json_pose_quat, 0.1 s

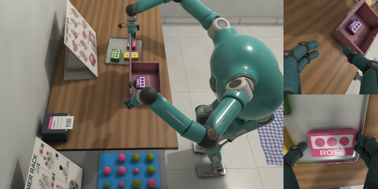R 589 -356 832, 0 -1 -100, -12 -99 1, 96, tips 0 -57 145, 12 56 147, -12 56 147. L 588 239 975, 20 -62 -76, -77 -58 27, 48, tips 0 33 145, 12 -31 146, -12 -32 147. Base. Camera 631 1228 2094, -5 -67 -74, -100 4 3
{"right": {"position": [0.589, -0.356, 0.832], "rotation": [0.005, 0.998, -0.059, -0.002], "gripper": 0.096, "thumb": [0.000, -0.057, 0.145], "index": [0.012, 0.056, 0.147], "middle": [-0.012, 0.056, 0.147]}, "left": {"position": [0.588, 0.239, 0.975], "rotation": [0.259, 0.857, -0.381, 0.231], "gripper": 0.048, "thumb": [0.000, 0.033, 0.145], "index": [0.012, -0.031, 0.146], "middle": [-0.012, -0.032, 0.147]}, "base": [0.000, 0.000, 0.000]}

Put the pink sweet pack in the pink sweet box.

{"right": {"position": [0.589, -0.357, 0.832], "rotation": [0.005, 0.998, -0.059, -0.001], "gripper": 0.091, "thumb": [0.000, -0.053, 0.145], "index": [0.012, 0.052, 0.147], "middle": [-0.012, 0.052, 0.147]}, "left": {"position": [0.587, 0.239, 0.975], "index": [0.012, -0.032, 0.146], "middle": [-0.012, -0.032, 0.146]}}
